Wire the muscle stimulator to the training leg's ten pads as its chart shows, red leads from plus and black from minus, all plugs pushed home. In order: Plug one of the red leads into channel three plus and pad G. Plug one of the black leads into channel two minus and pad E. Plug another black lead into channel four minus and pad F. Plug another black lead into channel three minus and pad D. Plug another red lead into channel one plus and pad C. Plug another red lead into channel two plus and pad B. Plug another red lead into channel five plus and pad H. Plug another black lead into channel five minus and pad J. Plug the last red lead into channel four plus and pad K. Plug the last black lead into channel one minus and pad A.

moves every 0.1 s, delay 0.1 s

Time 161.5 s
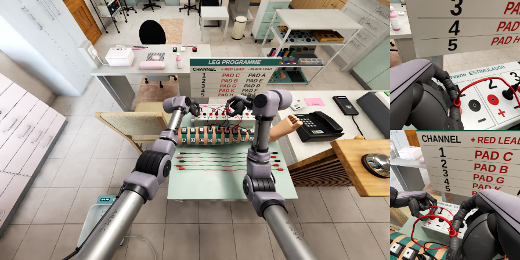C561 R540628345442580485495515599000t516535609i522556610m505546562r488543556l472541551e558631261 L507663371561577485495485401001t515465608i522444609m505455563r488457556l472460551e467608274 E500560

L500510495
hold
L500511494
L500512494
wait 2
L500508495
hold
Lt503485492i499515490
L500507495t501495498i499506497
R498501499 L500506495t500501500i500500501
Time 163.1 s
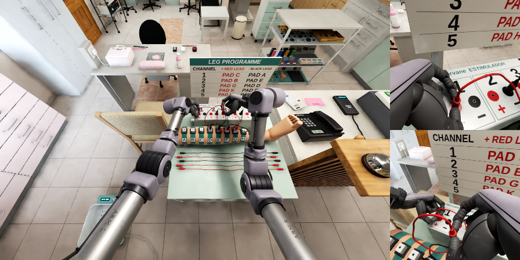C561 R535629347442580481488514598000t516535609i522556610m505546562r488543556l472541551e555628263 L507665370561578484495484401003t515466608i522441610m505455563r488457556l472460551e467608274 E500560

R460511512503483503500t502513493i499488492 L501487500t500503500i500496498m500502507r500501505l500501504
R459514503503484503500t503515492i499486490 L500480499i500496499m500502507r500501505l500501504
R462516491503487502500t504517491i499484489 L498474498i500499500m500501507r500501506l500501505
R473519475502492501500t504516492i499485490 L492469489500500501500t501500501m500500505r500501505l500501504
R485519466t503511495i499489493r500500499l500500499 L485466480r500501504l500501504
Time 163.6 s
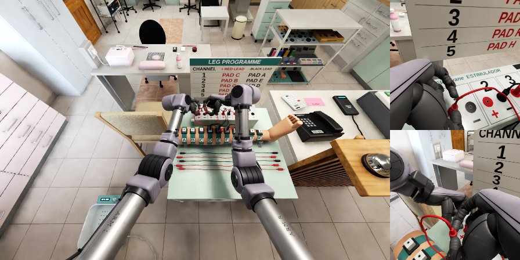C561 R513636349446578468458508590000t515536608i522556610m505546562r488543556l472541551e545623267 L506656370561578484495484401009t515470608i522436609m505457570r488459562l473461556e468611272 E500560

R494522470 L480467472500501501500m500499502
R497522482t503513494i499487492 L476469470
R499518493t503512494i499488492 L476470470499501501500r500500501
R499513496t502510495i499490494 L475471469
R500507499 L477474471499501501500
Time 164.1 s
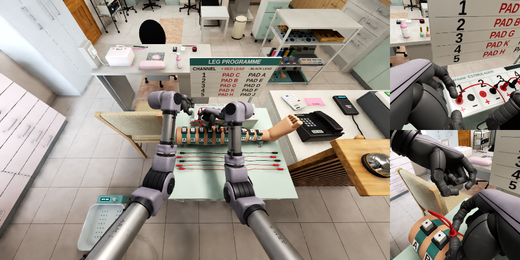C561 R509645338446578468456506590000t515536609i522556610m505546562r488543555l472541550e540634256 L497641358560579485495485401009t516470609i522437609m505456574r489460565l473462560e469624263 E500560

R500502500 L481479476499502501500
L486484483499502501500
L490488488499501501500
L495494493
hold
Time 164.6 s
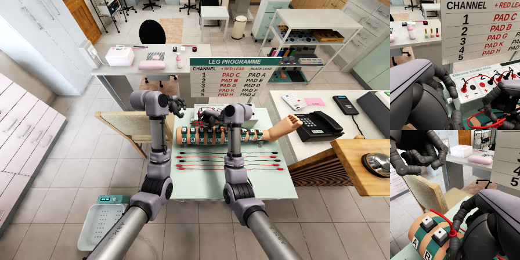C561 R509648337446578468456507589000t515536609i522556610m505546562r488543555l472541550e540634255 L487629345558580484495484401009t516470609i522437609m505456574r489460566l473462560e467629259 E500560

hold
hold
R501501501499500499500
R502501502499500498500
R501502502499500498500
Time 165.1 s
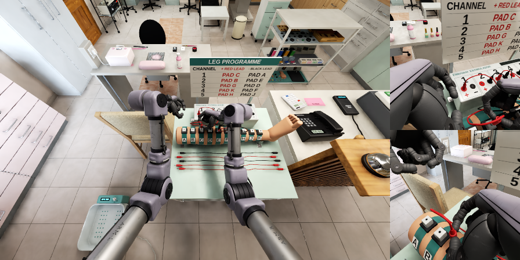C561 R509648337447578467456507589000t515536609i522556610m505546562r488543555l472541550e540634255 L486628344558580483495483402009t516470609i522437609m505456574r489460566l473462560e466629259 E500560

R500503500
R500505499499500499500
R500505500
R500505500
R500504500
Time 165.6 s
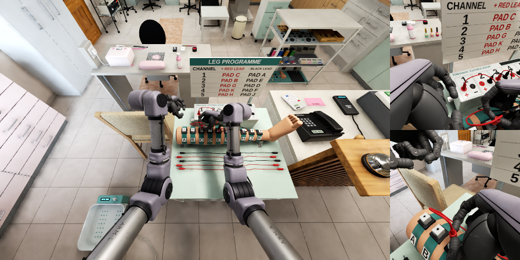C561 R509650337448579466456510589000t515536609i522556610m505546562r488543555l472541550e540634256 L486628344558580483495483402009t516470609i522437609m505456574r489460566l473462560e466629259 E500560

hold
Rt503512494i499488492r500500501l500500501
Rt503514493i499486491
Rt503516492i499485490
Rt504518490i499483488
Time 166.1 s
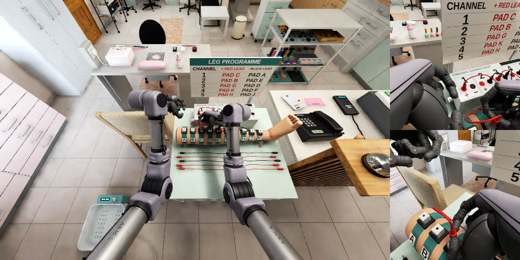C561 R509651338448579466456510589000t515535608i522556610m505546562r488543556l472541551e540634256 L486628344558580483495483402009t516470609i522437609m505456574r489460566l473462560e466629259 E500560

Rt504519489i499481487
Rt504520488i499481486
hold
hold
R499503499
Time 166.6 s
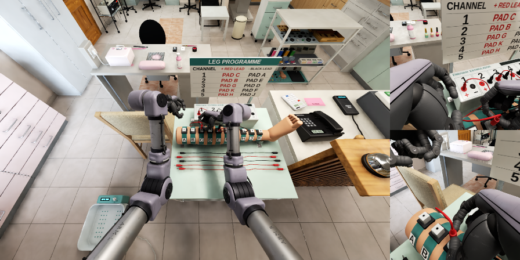C561 R509651338448579466456510589000t515536608i522556610m505546562r488543556l472541551e540634256 L486628344558580483495483402009t516470609i522437609m505456574r489460566l473462560e466629259 E500560

R499504498
R499506498
R500507498
R500507498
R500507498
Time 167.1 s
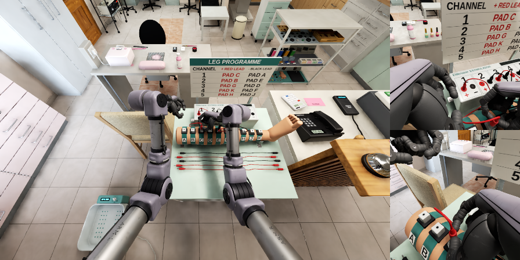C561 R509652337448579466456509589000t515536608i522556610m505546562r488543556l472541551e540634255 L486628344558580483495483402009t516470609i522437609m505456574r489460566l473462560e466629259 E500560

R500509497
R500510497
R500511496
R500511496
R500508497
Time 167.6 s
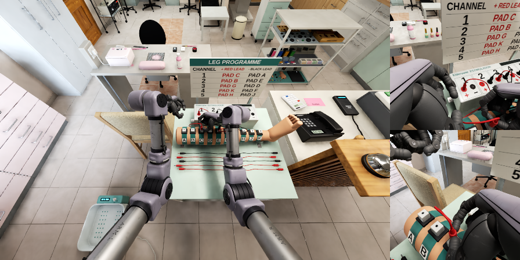C561 R509653337448579467456509589001t516535608i522556609m505546562r488543556l472541551e540635254 L486628344558580483495483402009t516470609i522437609m505456574r489460566l473462560e466629259 E500560

hold
hold
R499506496t503518490i499483489m500499501l500499500
R499505496t501509495i499492494m500499505r500498504l500498503
R499504497t500499499i500503499m500499507r500497507l501497505
R499502497t500494500i501507500m500498509r500499506l500499505
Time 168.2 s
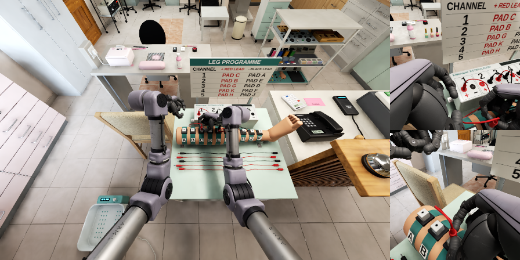C561 R509654337448579466456509589000t515536608i522557609m505544565r488542558l472539553e540635254 L486628344558580483495483402009t516470609i522437609m505456574r489460566l473462560e466629259 E500560

R500500498t500493501i501507501m500499508r500499506l500499505
R500497499i501506501l500500504
R500492500t500498501i500501501r500499503l500499503
R500488500i500499500
R501480500t500501500
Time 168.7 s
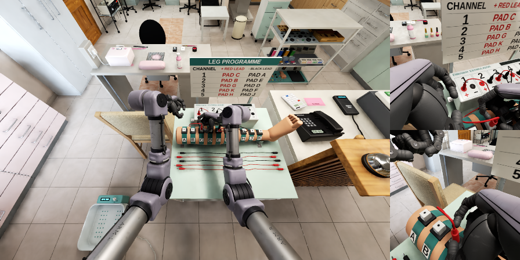C561 R509652337448579466456510589010t515529608i522564610m505543574r489540566l473538560e540635254 L486628344558580483495483402009t516470609i522437609m505456574r489460566l473462560e466628260 E500560

R503474501500501499500
R512471503502505495500
R522474505503510491500
R527479505503512489500
R529482506503512488500
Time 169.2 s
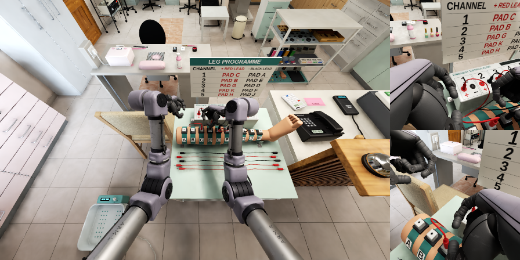C561 R516639338452584473466510593008t516530608i522563609m505543574r489540566l473537560e539632257 L486628344558580483495483402009t516470609i522437609m505456574r489460566l473462560e466629259 E500560

R528486507503512488500
R528488506503512488500
R529487506503513488500
R528488506503512488500
R525489506503511489500
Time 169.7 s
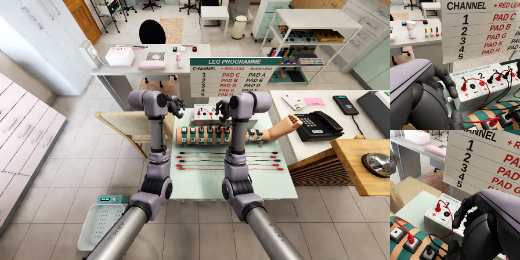C561 R530633342465593486488510599008t515530608i522563609m505543574r489540566l473537560e538630259 L486628344558580483495483402009t516470609i522437609m505456574r489460566l473462560e466629259 E500560

R521490505503509490500
R515493504502507492500
R511495503501505495500
hold
R502499500500501499500
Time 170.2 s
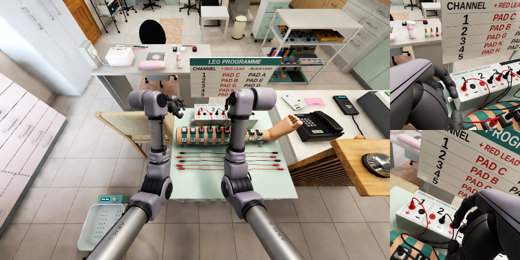C561 R541628344478598495505506600008t515530608i522563609m505543574r489540566l473537560e538628260 L486628344558580483495483402009t516470609i522437609m505456574r489460566l473462560e466629259 E500560

R500500500
hold
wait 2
B498498500
B492494500
B483487500
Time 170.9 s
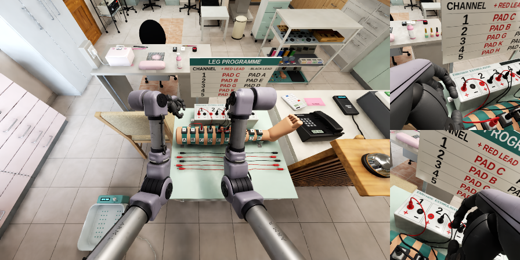C561 R541628344479598495505506600008t515530608i522563609m505543574r489540566l473537560e538628260 L487628344558580483495483402009t516470609i522437609m505456574r489460566l473462560e467629259 E500560

B474479500
R501501499 B466472501
B460467501
B454463501
B450460500
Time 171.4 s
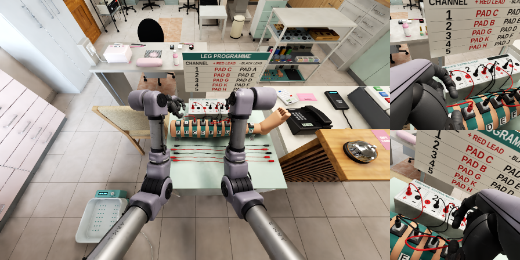C560 R542626348479598495505506600008t515530608i522563609m505543574r489540566l473537560e540627262 L487627348558580483495483402009t516470609i522437609m505456574r489460566l473462560e469627260 E500560

L500500500 B448458501
B447457501
B447457501
B451460500
B454463501
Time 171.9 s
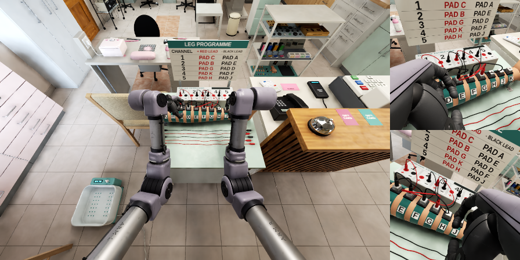C560 R544625345479598495505506600008t515530608i522563609m505543574r489540566l473537560e541626262 L490626345558580483495483402009t516470609i522437609m505456574r489460566l473462560e470626260 E500560

B459467501
B466473501
B474479500
B483486500
B491493500
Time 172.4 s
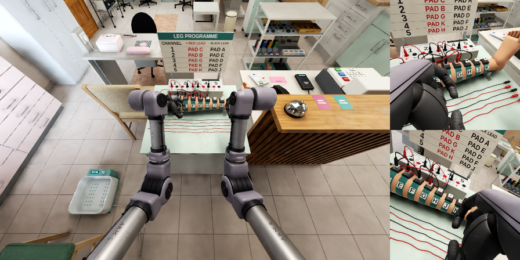C560 R539624349479598495505506600008t515530608i522563609m505543574r489540566l473537560e537624264 L485624349558580484495483402009t516470609i522437609m505456574r489460566l473462560e466624263 E500560

hold
hold
hold
hold
R504505501500501498500 L492505501501499504500
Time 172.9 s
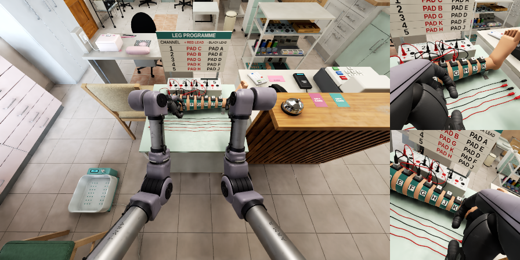C560 R539627350479598495504506600008t515530608i522563609m505543574r489540566l473537560e537627266 L485627349558580484496483401009t516470609i522437609m505456574r489460566l473462560e466627264 E500560

R508510502501502496500 L483510502501498508500
R512516502501503494500 L476515502501497512500
R515519502501503492500 L471517503502496515500
R517522503501504491500 L467519504503495517500
R518523504501504490500 L465521504503495518500
